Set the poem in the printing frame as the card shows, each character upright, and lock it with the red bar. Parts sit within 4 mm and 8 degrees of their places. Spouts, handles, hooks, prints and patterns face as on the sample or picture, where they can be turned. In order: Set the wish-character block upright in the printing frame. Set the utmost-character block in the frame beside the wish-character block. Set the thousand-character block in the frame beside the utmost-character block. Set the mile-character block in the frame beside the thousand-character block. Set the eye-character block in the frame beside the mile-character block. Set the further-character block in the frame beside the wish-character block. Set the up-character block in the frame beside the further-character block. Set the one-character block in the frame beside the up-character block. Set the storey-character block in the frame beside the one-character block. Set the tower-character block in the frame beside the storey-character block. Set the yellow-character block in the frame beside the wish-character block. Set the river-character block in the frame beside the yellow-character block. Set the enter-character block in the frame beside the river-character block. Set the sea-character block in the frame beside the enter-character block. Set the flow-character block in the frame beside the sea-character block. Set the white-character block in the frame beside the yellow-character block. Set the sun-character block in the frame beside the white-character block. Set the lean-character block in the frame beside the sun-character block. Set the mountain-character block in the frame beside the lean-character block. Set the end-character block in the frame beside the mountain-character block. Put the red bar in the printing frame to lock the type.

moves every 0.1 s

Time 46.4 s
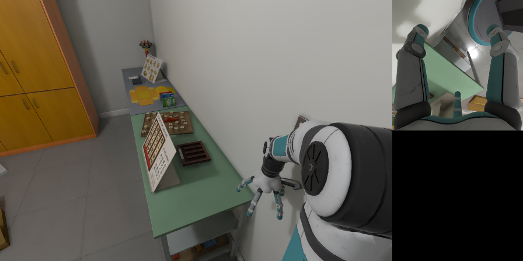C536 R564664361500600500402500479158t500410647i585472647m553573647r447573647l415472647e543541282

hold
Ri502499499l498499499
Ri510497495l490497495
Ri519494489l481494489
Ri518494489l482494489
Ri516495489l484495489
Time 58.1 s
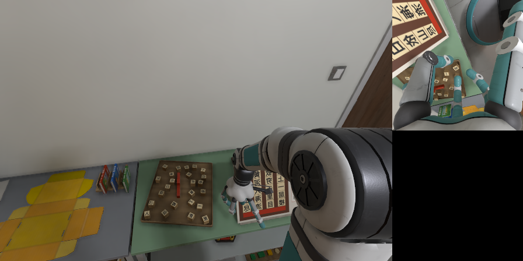C536 R537672359501600500408500461039t500473646i612464630m516522647r484523646l388464630e539541284

R450517541501487501500
R450516541501487501500
R451516540501488501500
R455515537501489501500
R460513533501489501500
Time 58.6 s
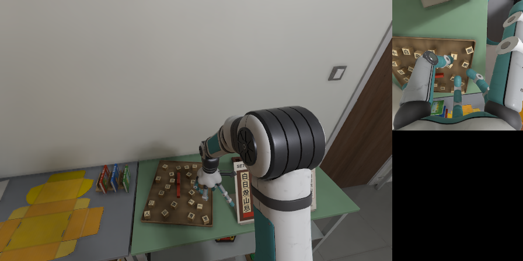C536 R511681380501600499419500441039t500473646i612464630m516522647r484523646l388464630e530550307

R469510526501491501500
R479507518500494501500
R489503510
R495500505501499501500
hold
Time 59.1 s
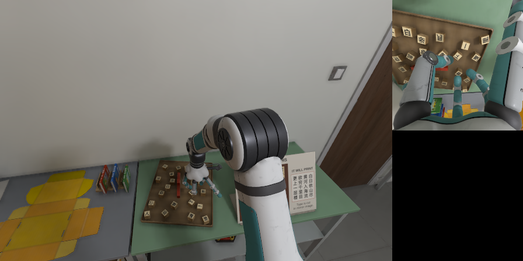C536 R500685389500600499425500433039t500473646i612464630m516522647r484523646l388464630e524555315

R501499500
R501499500500500500500
hold
hold
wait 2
R502499499
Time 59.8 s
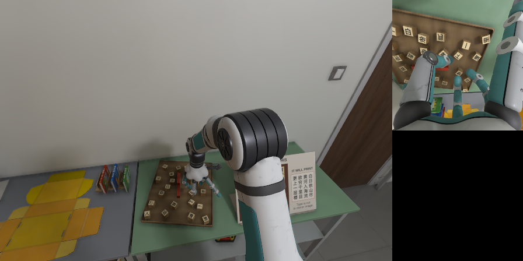C536 R500685389500600500425500433039t500473646i612464630m516522647r484523646l388464630e524556316

R503498499
hold
hold
hold
B503499500
B513496500
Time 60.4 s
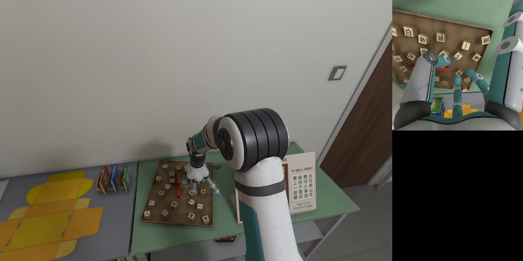C536 R501684389500600500425500433039t500473646i612464630m516522647r484523646l388464630e524555316

B525493500
B535491500
R501501502 B538490500
B535491500
B525493499
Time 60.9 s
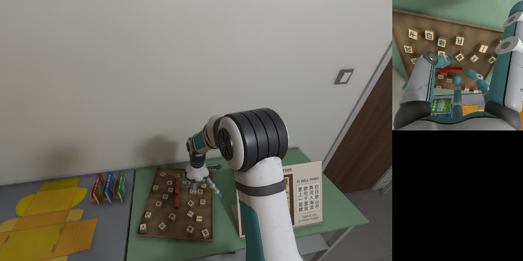C536 R500685389500600499425500433039t500473646i612464630m516522647r484523646l388464630e524555315

B512497499
hold
hold
hold
hold
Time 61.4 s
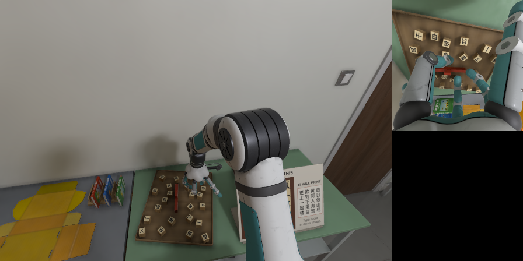C536 R500684389500600500425500433039t500473646i612464630m516522647r484523646l388464630e525555316

hold
hold
hold
R500500500
R498501503500501500500
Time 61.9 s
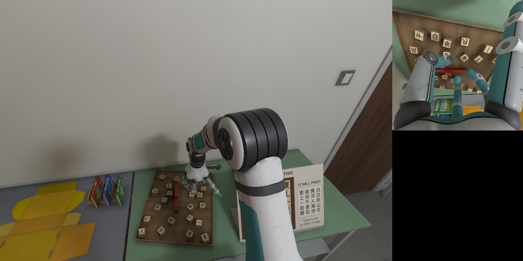C536 R500685389500600500425500433039t500473646i612464630m516522647r484523646l388464630e524555316

R493504510500502500500
R487506517501504500500
R479511527500506500500
R472514536500507500500
R467517543500508501500
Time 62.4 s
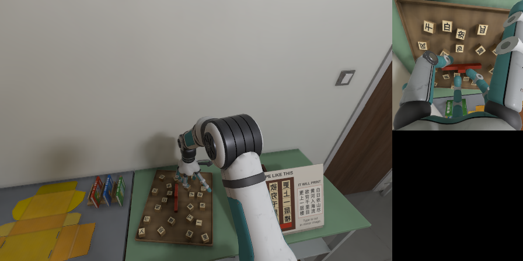C536 R489691403501600499419500441039t500473646i612464630m516522647r484523646l388464630e519565325

R464518546501509501500
R465518544501510500500
R469517539501509500500
R477519531501506501500
R484521522501504501500
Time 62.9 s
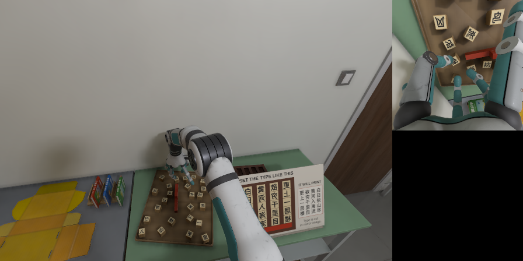C536 R473701424500600499411500453039t500473646i612464630m516522647r484523646l388464630e509588340

R491521512501503501500
R496518506
R499512502
R501506500
R501501499
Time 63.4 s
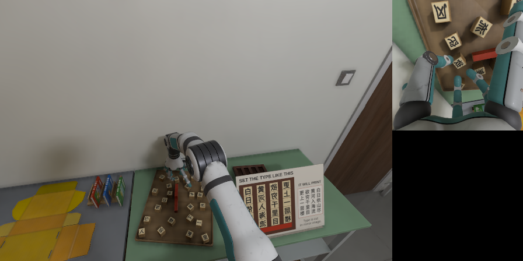C536 R471708426500600500411500455039t500473646i612464630m516522647r484523646l388464630e507597343

hold
R501499499500500500500
hold
hold
R501501498500501500500
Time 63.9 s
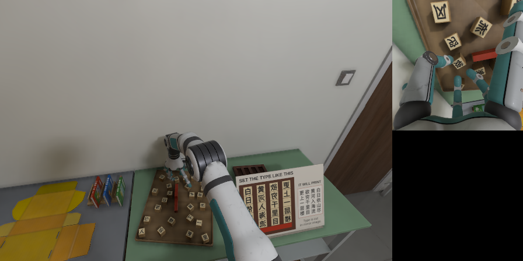C536 R471709426500600500411500455039t500473646i612464630m516522647r484523646l388464630e507597343

R501504498
R500508497500501500500
R500511498500501500500
R501510498
R501508499t500501500m499499500r501499500
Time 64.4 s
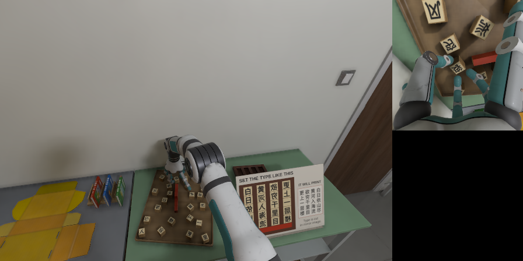C536 R471714425500600500410500457039t500473646i612464630m516522647r484523646l388464630e506600344

R501504499t500504500m497496500r503496500
R501502499
R501500499t500504500m497496500r503496500
Rm499498500r501498500
Rt500501500i500500499l500500499
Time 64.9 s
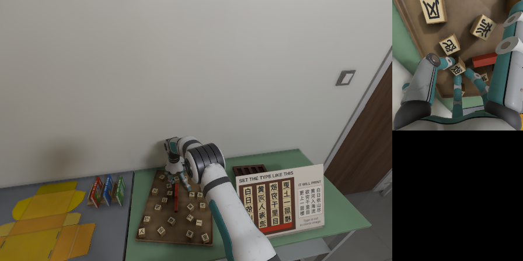C536 R471715426500600500410500457029t500477646i612464630m513518647r487518647l388464630e506601344

Rm499499500
Ri500501500l500501500
Rt500501500i502500499r501499500l498500499
R501497499
R501493499
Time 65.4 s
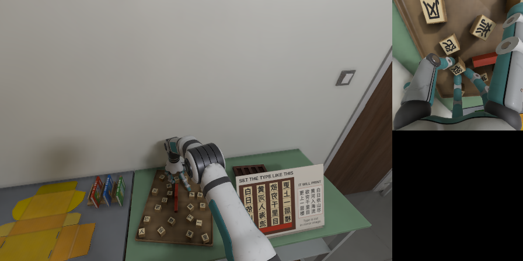C536 R471715425500600500410500457029t500477647i610465632m513518647r487518647l390465632e506601344

R501488499t500502499m499499499
R501483500i499500500r501499499l501500500
R501481500i499500501l501500501
R501482499i499500501l501500501
R501486499t500501500m500499500r500498500
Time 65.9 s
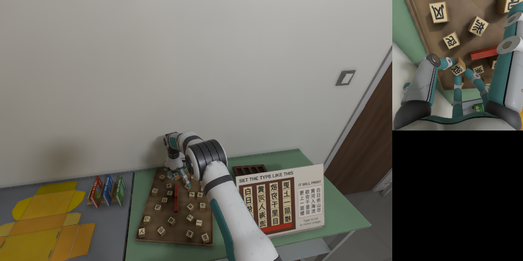C536 R471707426500600500410500457028t500478646i610464632m512518646r487518647l390464632e507596343

R501491499
R501496499i500500499l500500499
hold
Ri500500499l500500499
hold
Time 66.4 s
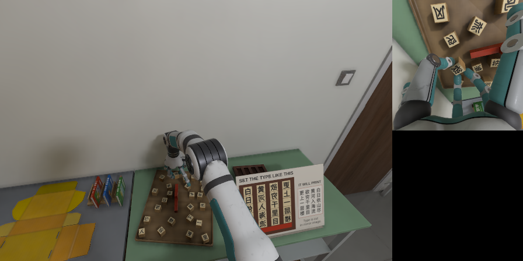C536 R471705426500600500410500457028t500477647i609465632m512518647r487518647l391465632e507595342

Rt500503499i500500501m500498500r501498499l500500501
R503497499500501500500t500504498m499497499
R505495500500503500500t500504498i497501503r502497498l503501503
R510490501500508500500t500504498
R517485502500514501500
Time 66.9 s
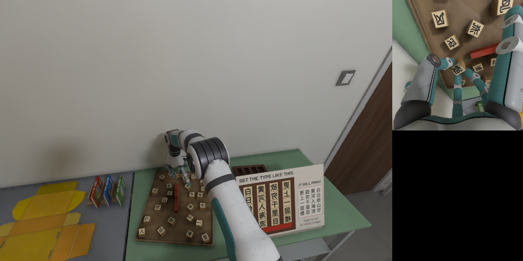C536 R473703426500600500408500462027t500478646i607465634m512517647r488517647l393465634e508593342

R527482503500522501500i497501502l503501502
R535483504500529500500i496501503l504501503
R541488506500534500500
R545494507500537500500
R547497507499538500500i498501501l502501501
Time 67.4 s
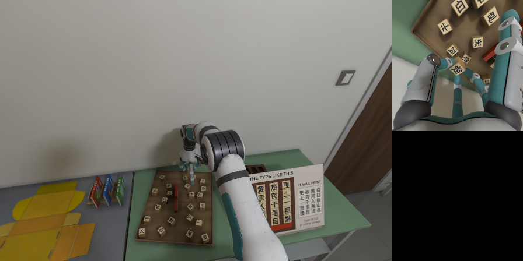C536 R493697429500600500403500522027t500478646i603467637m512517647r488517646l397467637e517587342

R547498507500539500500
R547499506500539500500
R547499506500539499500
R547499507500539499500
R546499507500539500500
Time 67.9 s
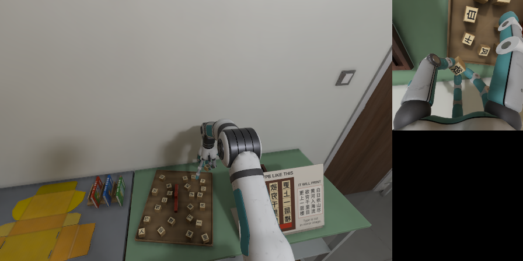C536 R518697433500600500442500581027t500478646i602467638m512517647r488517646l398467638e528585344

R546499506500539500500
R546499506500539500500
R547499506500539500500
R547499507500539500500
R546499507500539500500
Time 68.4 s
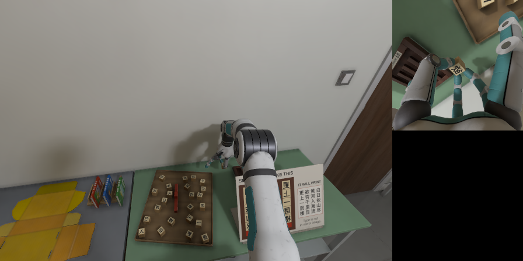C536 R542697437500600500511500599027t500478646i602467638m512517647r488517646l398467638e540588346

R546499506500539500500
R546499506501539500500
R546499507501539499500
R546500507500539500500r500497499
R546500506500539500500
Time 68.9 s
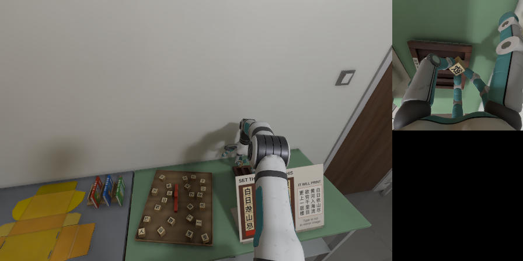C536 R567697441500600500574500567027t500478646i602467638m512517647r487517646l398467638e551594348

R545500506500538500500
R542502506500536500500
R536506505500531500500
R529509503501525499500
R520512502501517499500
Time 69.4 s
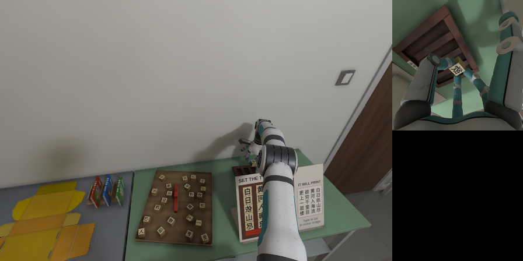C536 R585700444500600500598500519027t500478646i602467638m512517647r487517646l398467638e560605350

R512514501500511500500
R505515500500505500500
R501513499
R499509499
R499507499
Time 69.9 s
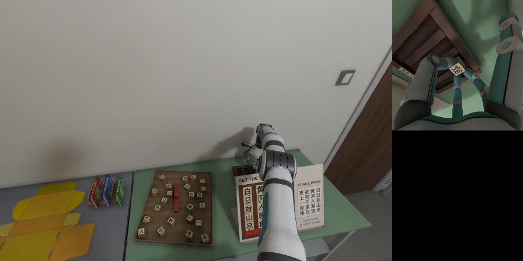C536 R588708445500600500600500510027t500478646i602467638m512517647r487517646l398467638e562612351

R499504499
R500501499
R500499499
hold
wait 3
R498498498500501500500
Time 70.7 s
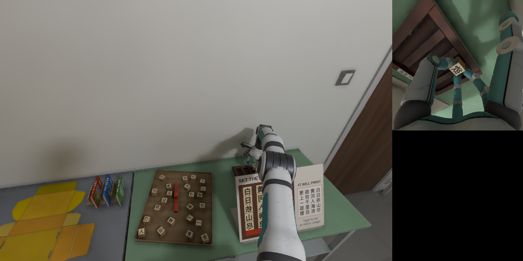C536 R588709445500600500600500510027t500478646i602467638m512517647r487517646l398467638e562613351

hold
R498499498500500500500
hold
hold
R500498499
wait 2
R500499499
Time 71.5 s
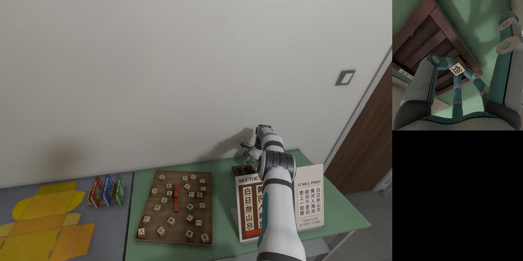C536 R587709445500600500600500509027t500478646i602467638m512517647r487517646l398467638e562613351

hold
hold
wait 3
R500500498500501500500
R501501498
R501502498501501500500
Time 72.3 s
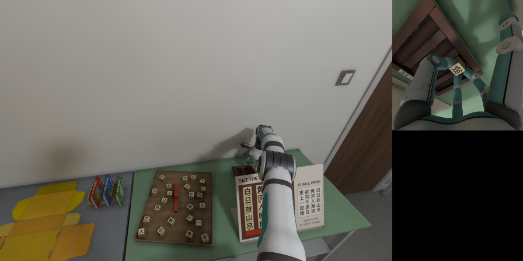C536 R588709444500600500600500508027t500478646i602467638m512517647r487517646l398467638e562613351

R500501499
R500501499
R499504498
R499505499
R500505500
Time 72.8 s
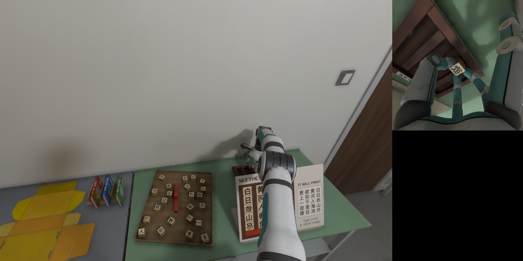C536 R588711444500600501600500508027t500478646i602467638m512517647r487517646l398467638e562614351

R500503501
R500501501
R499500501
hold
hold
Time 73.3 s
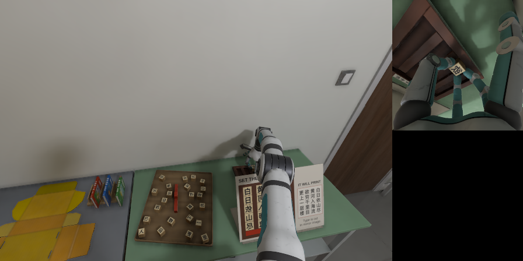C536 R588712446500600500600500508027t500478646i602467638m512517647r487517646l398467638e562616352

R500499499
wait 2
Rt500502499m500499500r501499500
R500498499t500499500m499500500r500499500
Rm500501500r499500500
Rt500499500m501501500r499501500
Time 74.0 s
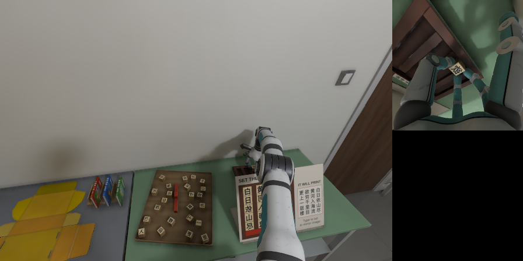C536 R588712446500600500600500508028t500477647i602467638m512518647r487518647l398467638e562617352

Rt500499500
R499497499m502501500r499502500
R499492499t500499500
R498486498i505498497m501502500l495498497
R494481497500497500500t500496500i508497494m503504500r498503500l492497494
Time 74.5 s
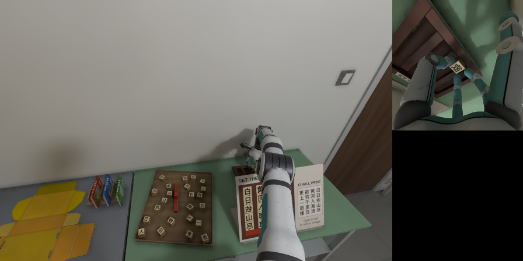C536 R588710446500600500600500508032t500476647i602467638m514519647r486519647l398467638e562614351

R487478496500494500500i508497494l492497494
R474477495500488500500i506498495l494498495
R462479492500481500500
R448484489499475500500i502499498l498499498
R439489488499471500500
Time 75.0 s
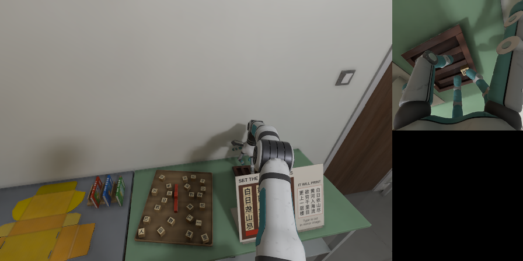C536 R571699443500600500594500535039t500472647i612464630m516523647r484522647l388464630e554598349

R434494487500468500500
R432497486500467500500
R431498486500466500500
R431499487500466500500
R431499487500466500500
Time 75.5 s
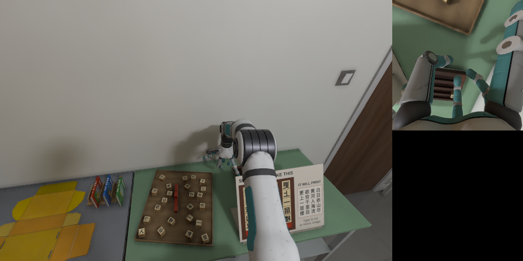C536 R535698436501600500556499583039t500472647i612463630m516523647r484522647l388463630e538587346

R431499486500467501500
R432500486499467501500
R434502487500467500500
R438506488500469500500
R445510489500473501500
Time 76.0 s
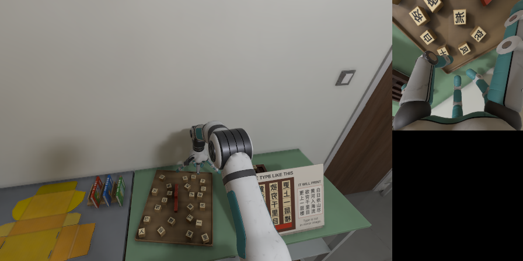C536 R500699429501600500499500600039t500472647i612463630m516523647r484522647l388463630e521586343

R457514491500479501500
R470515494500485501500
R484515496500491500500
R493512498500496500500
R498507499
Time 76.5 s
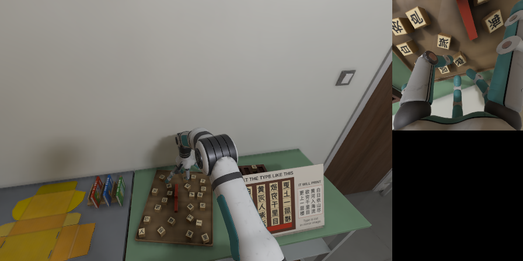C536 R485707426501600500474500596039t500472647i612463630m516523647r484522647l388463630e514592344

R500503499500500501500
hold
hold
hold
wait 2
R503499500
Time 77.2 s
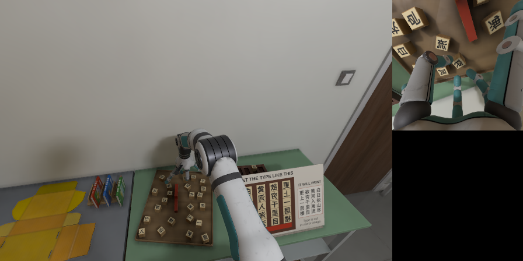C536 R485708426500600500474500596039t500472647i612463630m516523647r484522647l388463630e513592344

hold
hold
hold
R499502499
R498505500
R498508500
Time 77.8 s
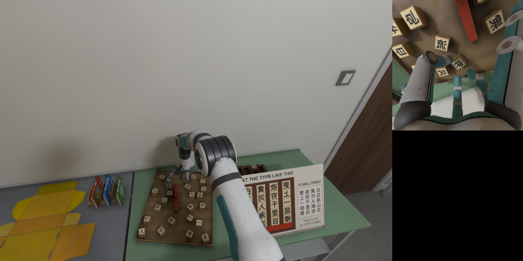C536 R484710427500600500474500596039t500472647i612463630m516523647r484522647l388463630e513594344

R499510500
R500510500
R500508499t500502500m499498500r502498500
R501505499t500505500m497495500r503496500
R501502499t500505500r503496500
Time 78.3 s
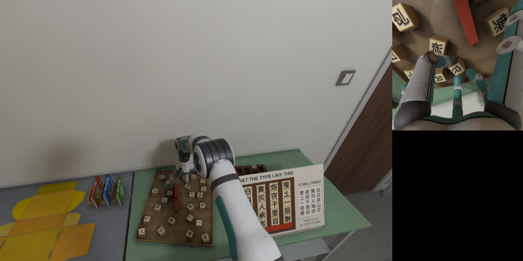C536 R484715427500600500474500596036t500474647i612463630m515521647r485521647l388463630e513597345

Rt500505500m497495500r503496500
Rt500501499m499499499r501498499
Rt500501499i499500501m499499499r501498499l501500501
Rt500502499m499499499
Rt500502500i499501501l501501501
hold
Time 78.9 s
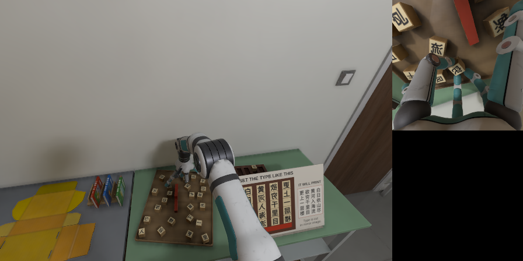C536 R484715427500600500474500596028t500477646i611464630m513518646r487518647l389464631e513597346

R501496499
R501493499i499500501l501500501
R501488499i498500501l502500501
R501484499i499500501l501500501
R501481499
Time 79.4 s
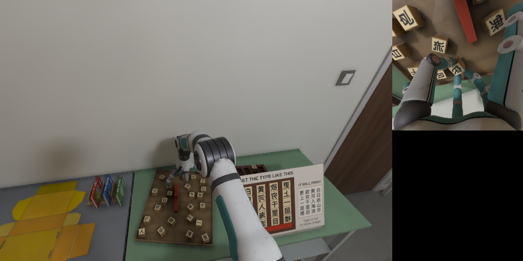C536 R484712427500600500474500596028t500477647i610464632m513518646r487518647l391464632e513594344

R501482500
R501486500
R501491499
R501495499
hold
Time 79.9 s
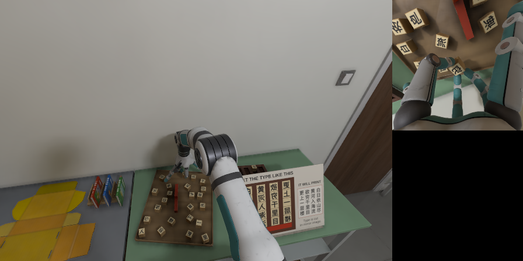C536 R484705427500600500474500596028t500477647i610464632m513518646r487518647l390464632e513591343

hold
R503498499t500503499m499498500
R506495500500502500500t500504498i499500501m499497499r502498499l501500501
R514490501500506500500i498501502l502501502
R523486501500510500500m498497498r502497499
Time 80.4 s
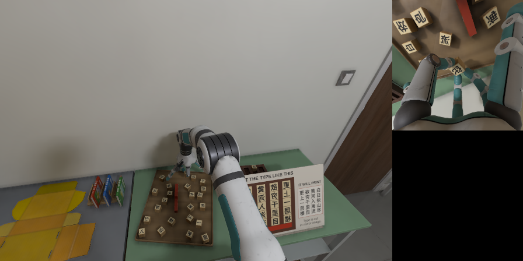C536 R488703427500600500479500598027t500478646i609465633m513517647r488518646l391465633e515590343

R535483503500516500500i498501502r501497499l502501502
R546484504500522500500
R555489505500526500500
R560494505500528500500
R562496506500529500500
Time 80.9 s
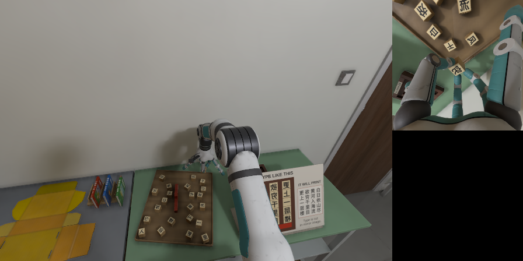C536 R514697430500600500523500597027t500478646i607465634m512517646r488517647l393465634e526583342

R563498505500529500500
R563499505500529500500
R562499505500529500500
R562499506500529499500i499500501m500497499l501500501
R562500506500529499500
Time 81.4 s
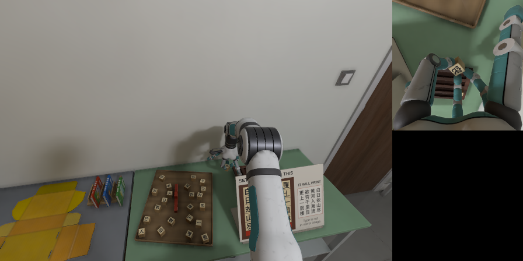C536 R547697434500600500570500571027t500478646i607465634m512517646r488517647l393465635e542584344

R562499506500529500500
R561499505500529500500
R560501505500528500500
R557503505500526499500
R549506504501523499500
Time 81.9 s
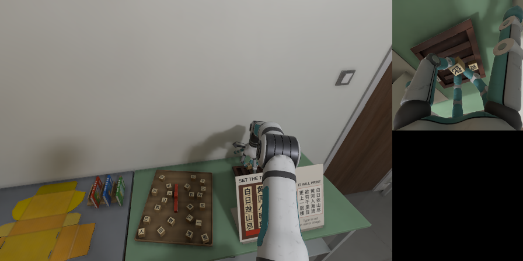C536 R578698437500600499596500527027t500478646i607465635m512517646r488517646l393465635e556592346

R539510503501519499500
R527513502500513500500
R516515501500508500500r500497500
R507515500
R502513499
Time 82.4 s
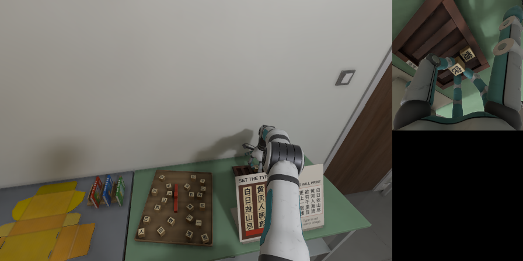C536 R589706438500600500600500510027t500478646i607465635m512517646r488517647l393465635e563601348

R500510498
R500507499
R500504499
hold
R499500499
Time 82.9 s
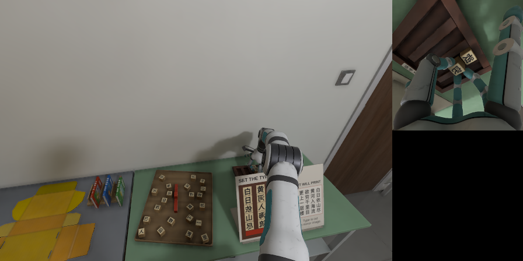C536 R589709438500600500599500510027t500478646i607465635m512517646r488517647l393465635e563603349

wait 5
R499499498
hold
R499498499
R499498499
hold
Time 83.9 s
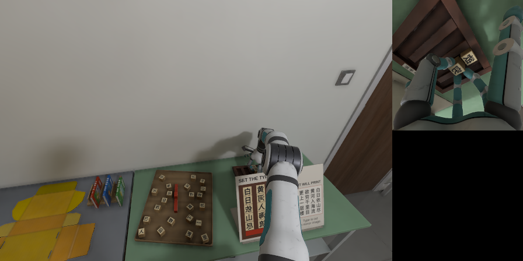C536 R588709438500600500599500510027t500478646i607465635m512517646r488517647l393465635e563603349

hold
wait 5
Rt500503499r500497498
hold
hold
R500499500
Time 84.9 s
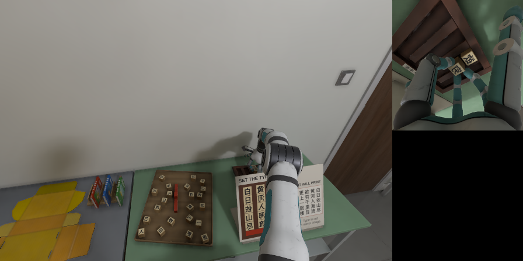C536 R588709438500600500599500510027t500477647i607465635m512517646r487516646l393465635e563603349

hold
R499499500500501500500
R499500499
R499502499
R500504499
